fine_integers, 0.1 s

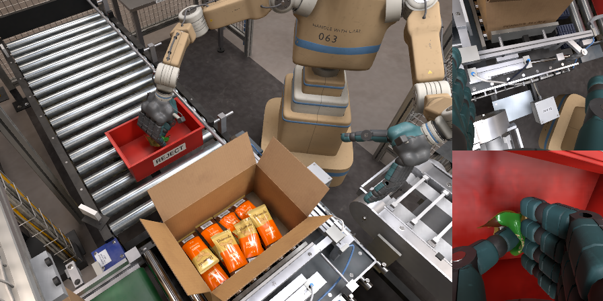R 519 -667 61, 26 -23 -94, 78 -53 35, 1, tips 0 -25 178, 43 1 182, 14 1 182, -14 1 182, -43 1 182. L 701 33 268, 9 -64 -76, -85 -45 28, 156, tips 0 97 180, 43 -93 183, 14 -93 183, -14 -93 183, -43 -93 183. Camera 1286 -277 1054, -59 -9 -80, -14 99 0
51851,-66667,6122,24805,13016,1804,55,0,-2488,17812,4273,146,18244,1424,149,18246,-1424,150,18246,-4273,144,18243,70136,3306,26777,22128,-11924,5447,15640,0,9658,18025,4273,-9335,18345,1424,-9335,18345,-1424,-9335,18345,-4273,-9335,18345

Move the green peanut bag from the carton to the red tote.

51927,-66547,4649,24787,12982,1781,0,0,-1571,17523,4273,-272,18093,1424,-271,18094,-1424,-270,18095,-4273,-275,18092,70168,3297,26761,22123,-11921,5445,15640,0,9662,18022,4273,-9340,18342,1424,-9340,18342,-1425,-9340,18342,-4273,-9340,18342
